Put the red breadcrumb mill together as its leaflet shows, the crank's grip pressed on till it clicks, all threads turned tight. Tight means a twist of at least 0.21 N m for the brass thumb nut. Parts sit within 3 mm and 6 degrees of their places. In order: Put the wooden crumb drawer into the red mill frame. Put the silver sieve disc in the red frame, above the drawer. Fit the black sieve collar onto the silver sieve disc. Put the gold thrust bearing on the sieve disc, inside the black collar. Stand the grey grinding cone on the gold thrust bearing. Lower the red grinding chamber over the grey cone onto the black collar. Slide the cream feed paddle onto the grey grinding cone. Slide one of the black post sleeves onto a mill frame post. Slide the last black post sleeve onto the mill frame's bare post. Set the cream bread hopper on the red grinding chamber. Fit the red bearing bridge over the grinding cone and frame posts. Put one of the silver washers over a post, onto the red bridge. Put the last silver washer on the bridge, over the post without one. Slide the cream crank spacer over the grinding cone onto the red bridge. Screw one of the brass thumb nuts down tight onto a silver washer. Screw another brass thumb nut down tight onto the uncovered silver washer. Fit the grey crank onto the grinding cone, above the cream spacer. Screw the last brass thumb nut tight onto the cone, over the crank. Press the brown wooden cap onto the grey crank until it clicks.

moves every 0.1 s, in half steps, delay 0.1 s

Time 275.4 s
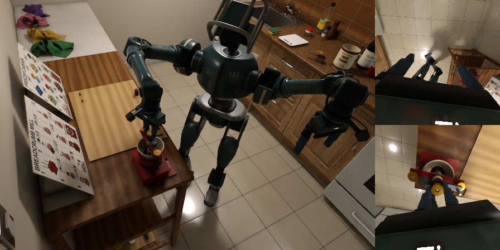C545 R480689419501600499425501567027e457637491 L611644375500600499405499469110e648622432

R500500500500616498500
R500500500500616496500
R500500500500614496500
R500500500500614498500
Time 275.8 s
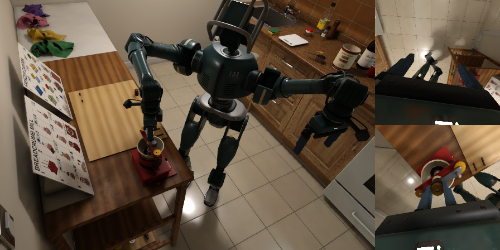C545 R480690419501600499501501600027e459633491 L611644375500600499405499469110e648622432

R498498500500614498500e514476504
R498498500500608498500
R498498500500566498500
R498498500500524500500
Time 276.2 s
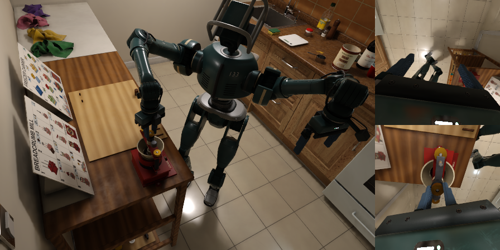C545 R480690419501600499574500567027e461629492 L611645375500600499405499469110e648622432

hold
hold
R498498500500500500510
hold
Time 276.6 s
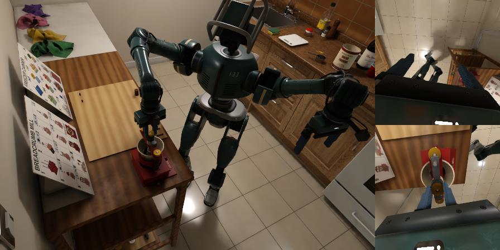C545 R480690419501600499581500558027e462628492 L611644375500600499405499469110e648622432

hold
hold
R502500500500492500500
R502502500500452500500
